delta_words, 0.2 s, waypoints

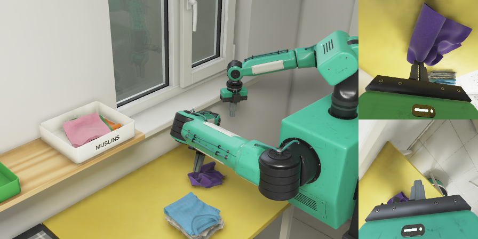R 235 951 1739, -1 100 0, 98 1 21, 0. L 70 1078 1494, -26 84 -47, 77 -12 -63, 4. Base. Camera 1907, 0 49 87, 100 0 0

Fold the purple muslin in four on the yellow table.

R right 0 open 1 L left 6 down 11 near 1 tipaway 1 ccw 1 tipright 2 open 2 B500500500
